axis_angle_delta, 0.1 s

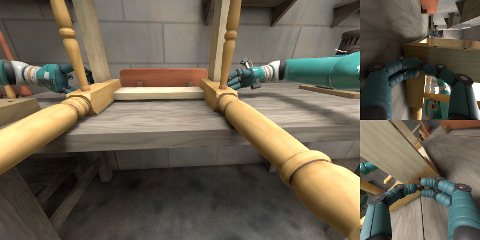R 648 -199 731, -6 98 -19, 80 -6 -60, 5, tips 0 -13 130, 12 9 130, -12 8 131. L 658 240 732, 6 -98 -17, -7 -18 98, 6, tips 0 14 129, 12 -9 131, -12 -9 131. Base. Head -5 23. Camera 175 -8 797, 92 -8 -39, -9 -100 0

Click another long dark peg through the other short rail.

right position: 0.0 0.1 0.0; rotation: -0.69 0.03 0.72 0.1; gripper: 0.1; thumb: 0.0 0.2 -0.1; index: 0.0 -0.1 0.0; middle: 0.0 -0.4 -0.3
left position: 0.0 0.0 0.0; rotation: 0.34 0.15 0.93 0.2; gripper: 0.2; thumb: 0.0 -0.1 0.0; index: 0.0 0.2 -0.1; middle: 0.0 0.1 0.0
base: 0.0 0.0 0.0
head: 0.0 -0.2
